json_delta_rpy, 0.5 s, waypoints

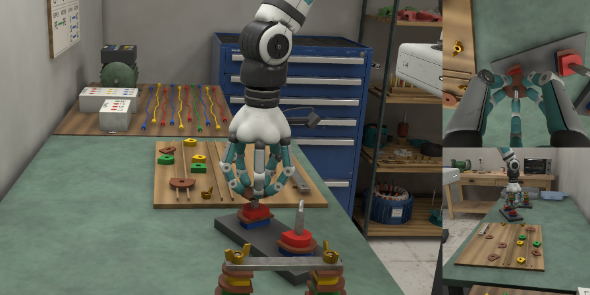R 519 192 97, 0 0 -100, 69 73 0, 38, tips 0 -26 146, 25 -5 144, 18 18 145, -17 23 145, -27 -10 146. Base. Camera 671 1071 451, -9 -95 -31, -100 9 4

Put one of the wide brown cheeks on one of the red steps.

{"arm": {"position": {"x": -0.2, "y": -0.2, "z": -23.3}, "rotation": {"roll": 0.0, "pitch": -0.1, "yaw": 0.0}, "grip": 0.15, "thumb": {"thumb_x": 0.0, "thumb_y": 5.2, "thumb_z": -2.7}, "index": {"index_x": -8.5, "index_y": -0.5, "index_z": -3.0}, "middle": {"middle_x": -8.0, "middle_y": -5.6, "middle_z": -4.0}, "ring": {"ring_x": 6.5, "ring_y": -7.3, "ring_z": -4.4}, "little": {"little_x": 10.5, "little_y": 4.7, "little_z": -5.0}}}
